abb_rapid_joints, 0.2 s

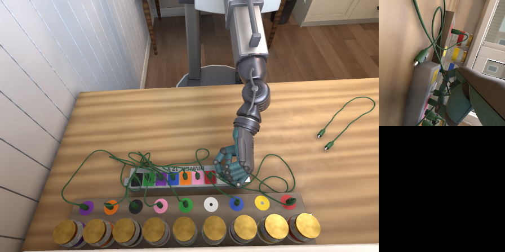R joints -9 75 144 -71 -25 7, 830 7 59, 48 -75 -46, 84 54 0, 0, tips 16 36 105, 24 56 103, 7 32 69, -8 28 63, -17 31 56. Torso joints 609. Base. Camera 1026 -17 582, -55 -11 -83, -12 99 -5
MoveAbsJ [-8.6,74.8,143.9,-71.1,-25.2,7.0], vmax, fine, tool0;
g_MoveTo 0.0;
Set_thumb [16.1,36.3,105.1];
Set_index [23.8,55.9,103.3];
Set_middle [7.3,32.3,69.4];
Set_ring [-7.6,28.4,63.5];
Set_little [-17.1,31.3,56.1];
Set_torso [608.7];
Set_base [0.0,0.0,0.0];

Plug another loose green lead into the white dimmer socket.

MoveAbsJ [-8.9,74.4,142.7,-71.8,-25.4,7.9], vmax, fine, tool0;
Set_thumb [18.5,45.7,98.7];
Set_index [20.9,47.0,97.5];
Set_middle [7.2,32.4,69.3];
Set_ring [-7.7,28.5,62.2];
Set_little [-16.5,31.2,57.1];
Set_base [0.0,-0.2,0.0];
